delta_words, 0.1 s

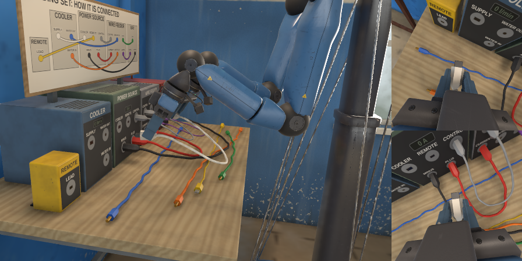R -69 241 1118, -49 84 23, 47 3 88, 26. L -121 243 852, -49 87 -1, -6 -2 100, 26. Base. Camera 427, 1 26 97, 100 -5 0

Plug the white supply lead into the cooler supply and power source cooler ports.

R left 41 down 8 near 30 ccw 8 tipright 2 close 26 L left 33 down 7 away 3 cw 6 close 26
